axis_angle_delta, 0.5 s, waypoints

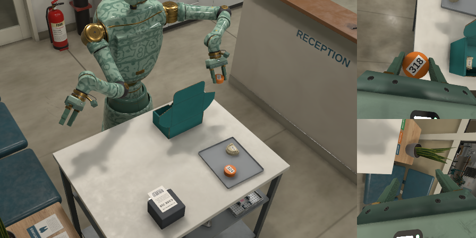R 474 -578 210, 29 -71 -64, 48 -47 74, 90. L 544 268 150, 53 -7 -85, -11 -99 1, 56. Base. Camera 1746 -956 1466, -56 45 -69, 58 81 5

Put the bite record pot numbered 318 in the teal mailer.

right position: 3.1 2.4 1.2; rotation: -0.84 0.05 0.55 41.0; gripper: 8.2
left position: 0.9 -9.2 0.2; rotation: -0.04 0.02 -1.00 3.9; gripper: 4.6
base: 0.0 0.0 0.0
